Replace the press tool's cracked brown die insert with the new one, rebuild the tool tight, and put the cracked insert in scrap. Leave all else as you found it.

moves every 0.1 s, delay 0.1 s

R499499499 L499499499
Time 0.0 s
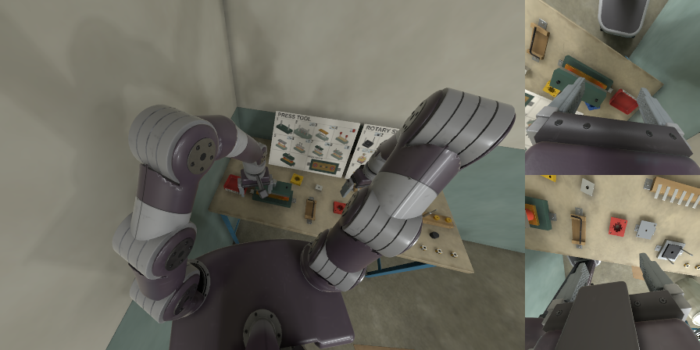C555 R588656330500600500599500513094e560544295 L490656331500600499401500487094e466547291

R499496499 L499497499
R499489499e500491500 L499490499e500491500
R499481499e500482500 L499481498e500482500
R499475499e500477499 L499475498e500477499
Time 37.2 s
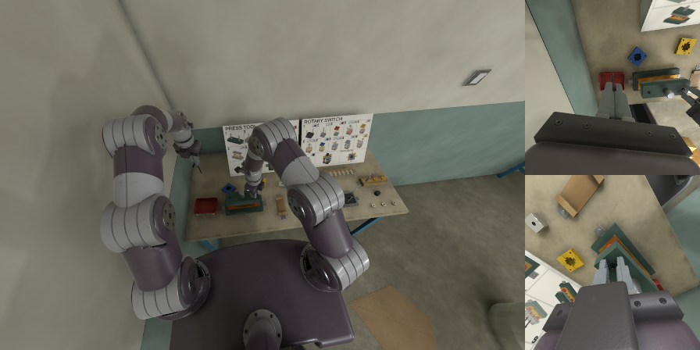C555 R488697352500600500455500411018e504577324 L423660372500600500598500481004e434565313

R500499499500499500482
hold
R501499500500500500500
hold
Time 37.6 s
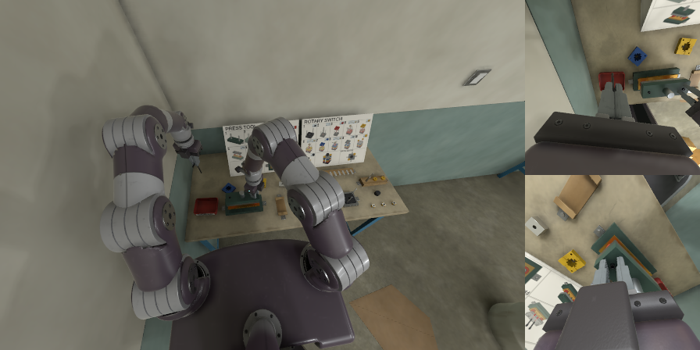C555 R488697352500600500455500411018e503577324 L423660372500600500598500481004e434565313

R501499499
hold
hold
hold
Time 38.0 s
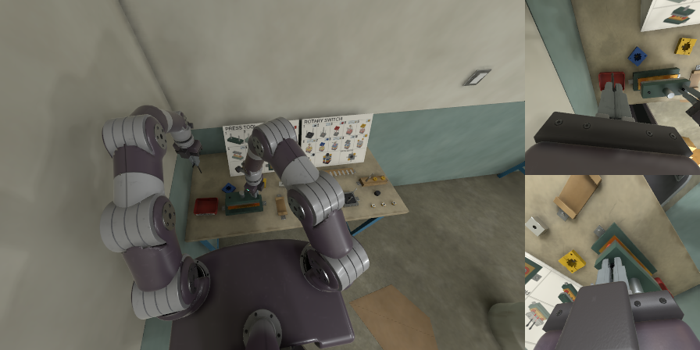C555 R488697352500600500455500411009e504577324 L423660372500600500598500481004e434565313

R501499499500496500500
R501499499500478500500
R501499499500459500500
R501499499500449500500
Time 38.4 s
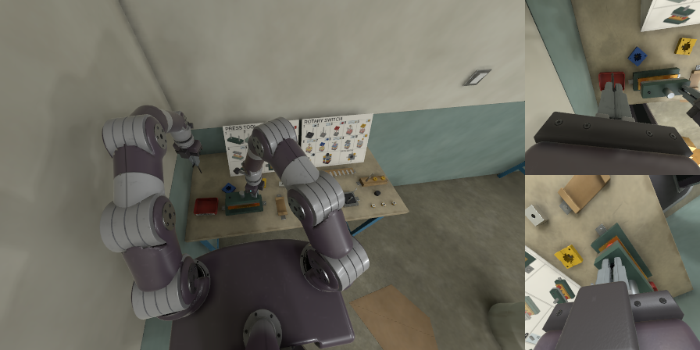C555 R488697352501600500484500401009e503577324 L423660372500600500598500481004e434565313

R501499499500447500500
R501499499500447500500
R501499499500447500500
R501499498499447500500
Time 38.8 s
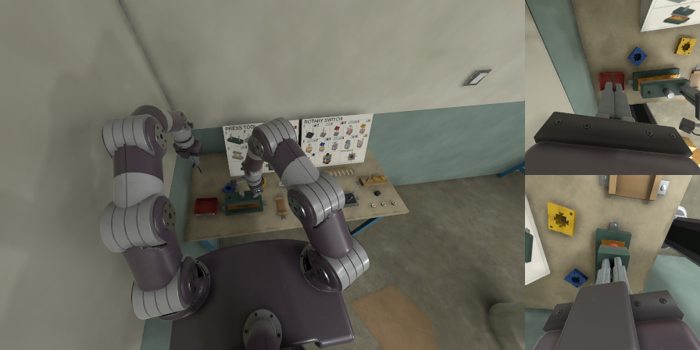C556 R488697352501600501558500419009e503577323 L423660372500600500598500481004e434565313

R501499498499447500500
R501499498499447500500
R501499498500447500500
R501499498500447500500
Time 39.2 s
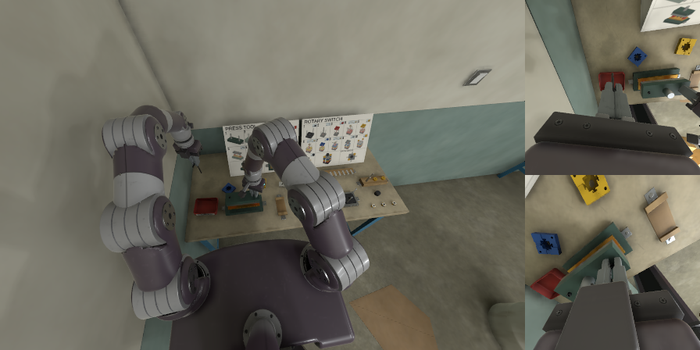C556 R488697352500600501599500483009e504577323 L423660372500600500598500481004e434565313

R501499498499446500500
R502499498499447500500
R502499498500447500500
R502500498500447500500
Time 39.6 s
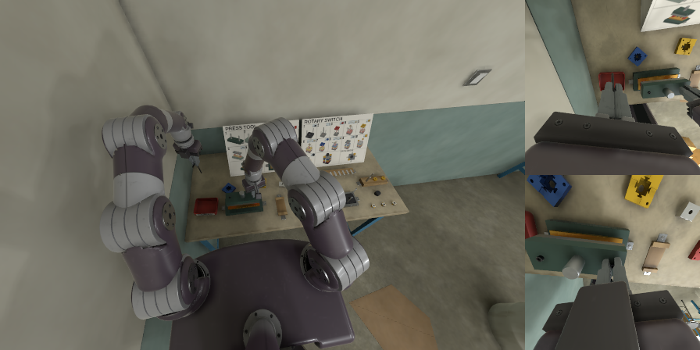C556 R488697352500600500581500558009e504577323 L423660372500600500598500481004e434565313

R502500498500447500500
R502500498500447500500
R502500498500446499500
R502500498500446499500
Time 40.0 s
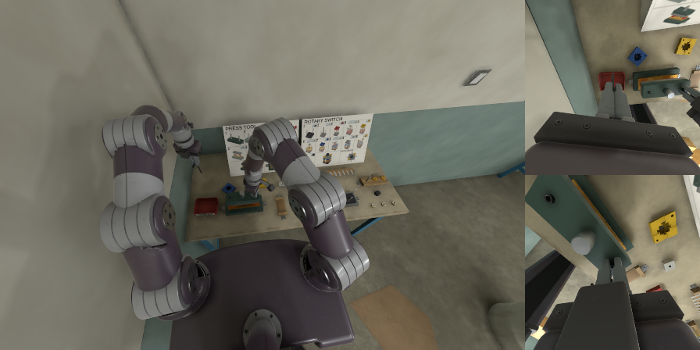C555 R487697352500600500516500599009e504577323 L423660372500600500598500481004e434565313

R502500499500447500500
R502500499499447500500
R502500499500447500500
R502500499500447500500
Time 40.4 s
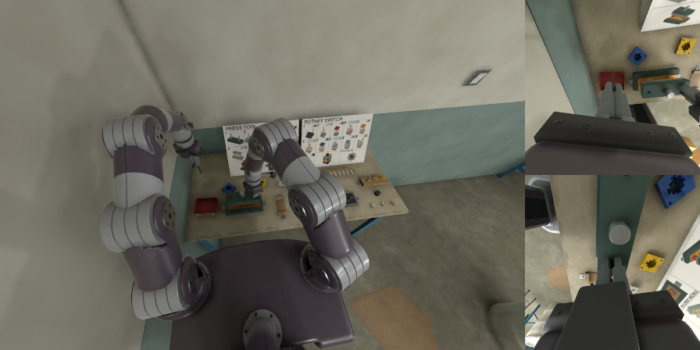C555 R487697352500600500441500581009e504577323 L423660372500600500598500481004e434565313

R502500499500447500500
R502500499500446500500
R502500499500446500500
R502500499500447500500
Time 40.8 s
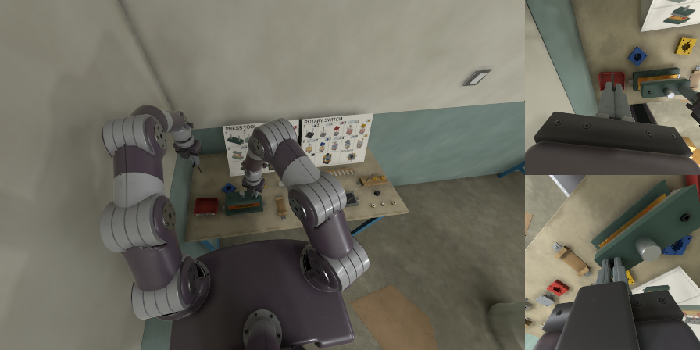C555 R488697352500600500401500516009e504577323 L423660372500600500598500481004e434565313

R502500499500451500500
R502500499500468500500
R501500499500488500510
R501500499500498500509
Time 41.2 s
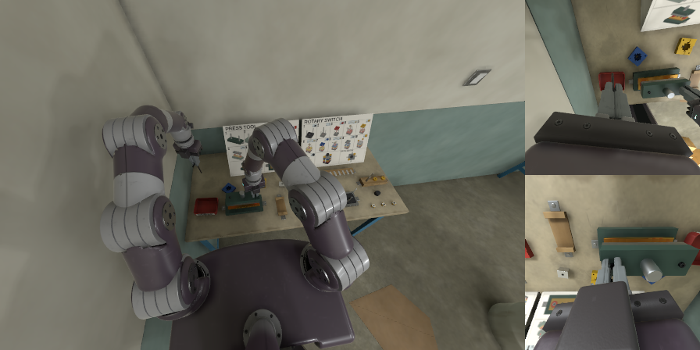C555 R488697351501600500405501468019e504577323 L423660372500600500598500481004e434565313

hold
hold
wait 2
R501499500500522500500
R501499500501544500500
